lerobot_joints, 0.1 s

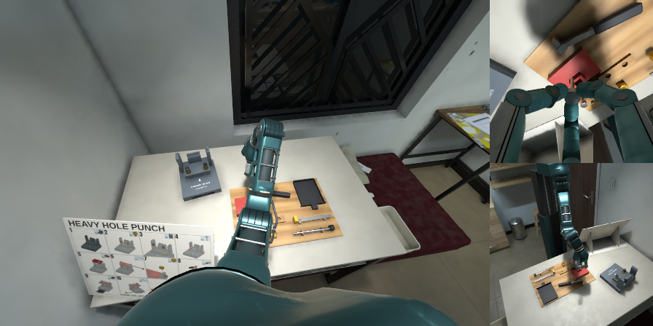R joints 38 38 90 23 -103 154, 487 -267 169, -14 9 -99, -99 0 14, 14, tips 0 -14 152, 14 8 152, -14 8 152. Torso joints 684. Base. Head -26 50. Camera 99 -35 775, 58 -29 -77, -44 -90 0
{"j1.pos": 38.0, "j2.pos": 38.4, "j3.pos": 89.6, "j4.pos": 23.1, "j5.pos": -103.0, "j6.pos": 154.4, "grip.pos": 9, "thumb_x.pos": 0.0, "thumb_y.pos": -13.6, "thumb_z.pos": 151.9, "index_x.pos": 13.6, "index_y.pos": 7.9, "index_z.pos": 152.1, "middle_x.pos": -13.8, "middle_y.pos": 8.0, "middle_z.pos": 151.8, "t1.pos": 684.3, "forward.pos": 0.0, "left.pos": 0.0, "turn_left.pos": 0.0, "pan.pos": -26.4, "tilt.pos": 50.1}

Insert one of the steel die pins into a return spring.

{"j1.pos": 34.4, "j2.pos": 45.7, "j3.pos": 78.3, "j4.pos": 22.5, "j5.pos": -97.5, "j6.pos": 153.3, "grip.pos": 0, "thumb_x.pos": 0.0, "thumb_y.pos": -0.6, "thumb_z.pos": 145.0, "index_x.pos": -4.7, "index_y.pos": -2.7, "index_z.pos": 140.8, "middle_x.pos": 4.6, "middle_y.pos": -2.7, "middle_z.pos": 140.5, "t1.pos": 684.3, "forward.pos": 0.0, "left.pos": 0.0, "turn_left.pos": 0.0, "pan.pos": -26.4, "tilt.pos": 50.1}
